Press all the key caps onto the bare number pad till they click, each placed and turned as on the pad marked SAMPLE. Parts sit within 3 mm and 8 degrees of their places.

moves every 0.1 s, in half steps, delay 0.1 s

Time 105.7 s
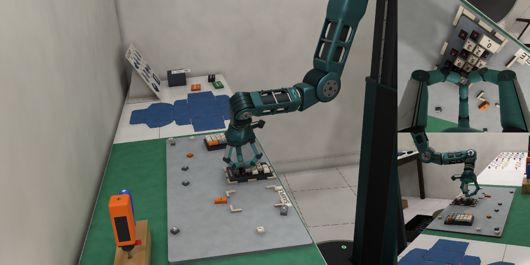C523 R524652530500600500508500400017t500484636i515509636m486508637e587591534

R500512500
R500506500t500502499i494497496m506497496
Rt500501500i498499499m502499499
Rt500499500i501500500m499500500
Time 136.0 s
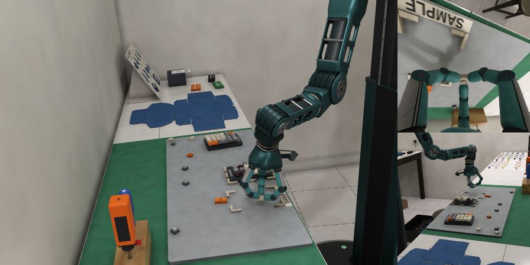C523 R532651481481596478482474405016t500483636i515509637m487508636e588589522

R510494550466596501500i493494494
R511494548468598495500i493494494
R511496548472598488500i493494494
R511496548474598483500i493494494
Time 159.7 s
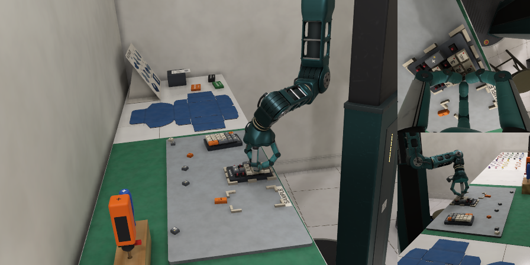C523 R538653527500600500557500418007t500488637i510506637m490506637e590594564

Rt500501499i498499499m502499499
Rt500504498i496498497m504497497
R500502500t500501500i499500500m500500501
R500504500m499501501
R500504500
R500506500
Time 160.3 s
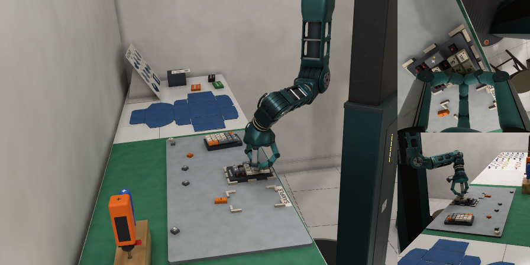C523 R538654527500600500557500418002t500490636i508505636m492505636e590594564

R500508500
R500506500
hold
R500504500500502500500i501500500
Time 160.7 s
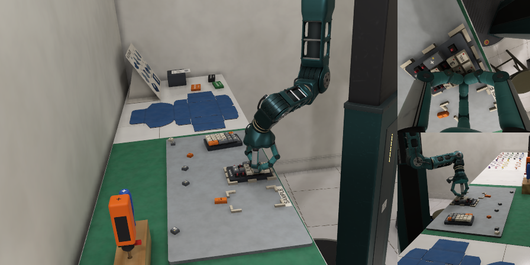C523 R538655527500600500557500418003t500490636i508505636m491505636e590594564

R500504500502508500500
R500504500502510500500
R500504502500508500500
R500506502t500499501i501500501
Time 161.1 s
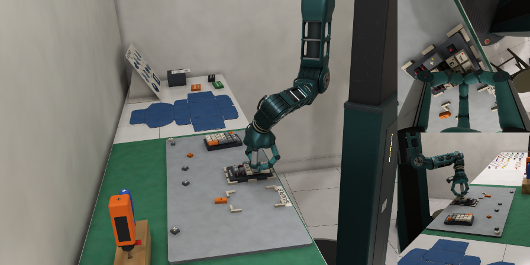C523 R538655527499600500554501416003t500490636i509505636m491505636e589594563

hold
R500510502
R500516502
R500516500t500499502i501500502m499501501
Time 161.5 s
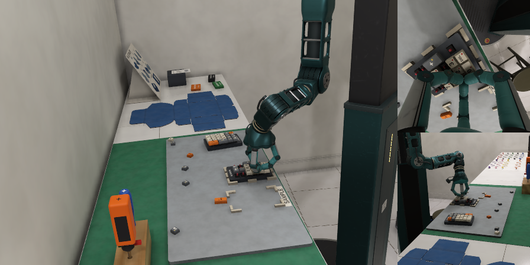C523 R538655527499600500552500415003t500490636i509505636m491505636e589594563

hold
Rt500500501i499500501m501500500
Rt500502499i497498498m504498498
Rt500504498i494497496m506497496
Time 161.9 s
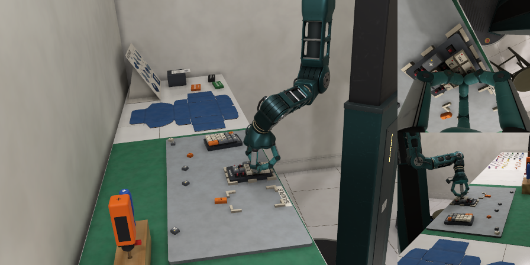C523 R538655527499600500552500415003t500490635i509505635m491505635e589594563

R493508507500498498500
R482496516i495497498
R463484531t500500501i498499499m503499499
R443478549500502500500t500495501i503502501m497502501
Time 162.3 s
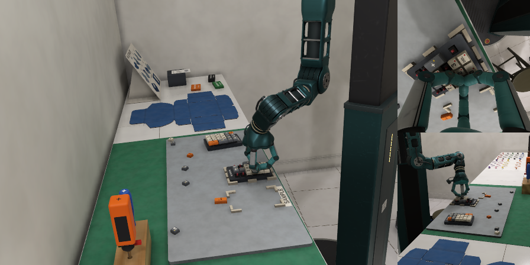C523 R537656528500600500553500415000t500492634i507504633m493504634e589594563

R427478562500504500500t500489502i509505502m491505502
R415480571500506500500t500488503i511506503m489506502
R409484576502506502500t500492501
R404488579502506502500
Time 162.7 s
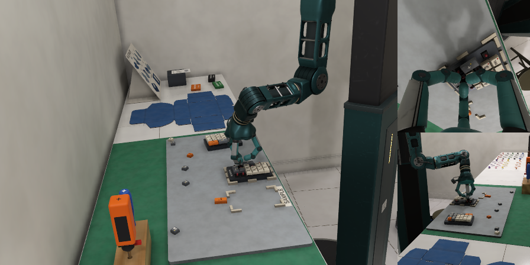C523 R523651540501600499551499414015t500483636i513508635m487508636e586594562

R404490579502506502500
R404492578
R406496578502502502500
R406500580502502502500
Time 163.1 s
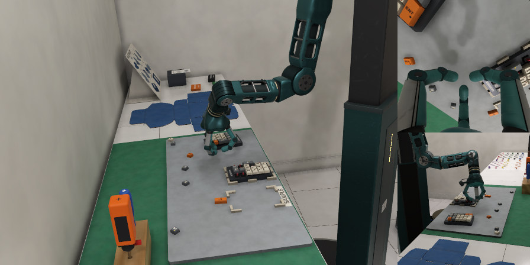C523 R503649556501600499548499412024t500479636i518510637m482510636e574592560

R411502574502504502500
R420506566
R438510550502502502500
R459512535
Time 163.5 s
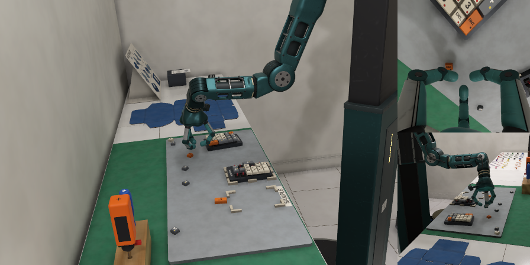C523 R485650571500600500546500411025t500479636i518510637m482510636e558588562

R477510519
R491506507
R498502500500500500500
hold
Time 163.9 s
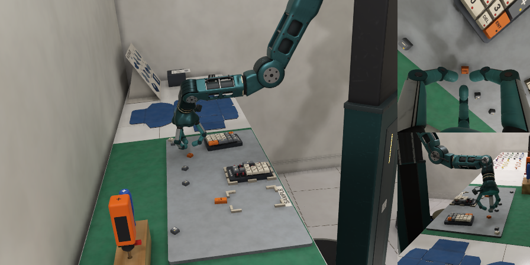C523 R479652576500600500546500411025t500479636i518510637m482510636e552585564

hold
R500502500
hold
hold
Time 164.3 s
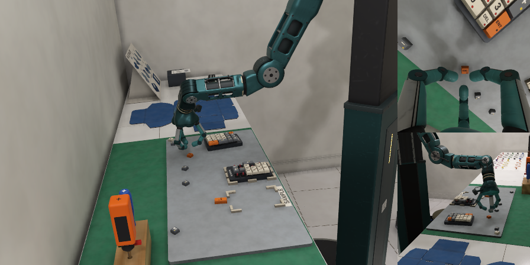C523 R479652576500600500546500411025t500479636i518510637m482510636e552585563

hold
R502520500
R504540499
R504544499
R502534500
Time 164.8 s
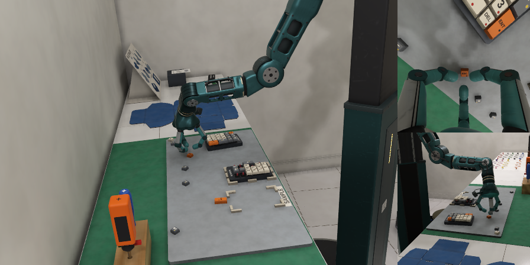C523 R479656576500600500546500411025t500479636i518510637m482510636e552584563

R500520500
R500510500
R500504500
hold
